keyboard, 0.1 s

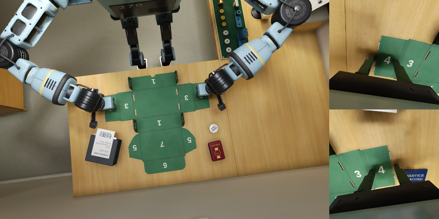R -263 932 130, 8 100 0, -99 8 -13, 55. L 179 932 192, -9 100 -2, -99 -9 -13, 55. Base. Camera 1827, 0 99 13, 100 0 0

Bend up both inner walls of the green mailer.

R> d2 r1 x1 L> a2 x1
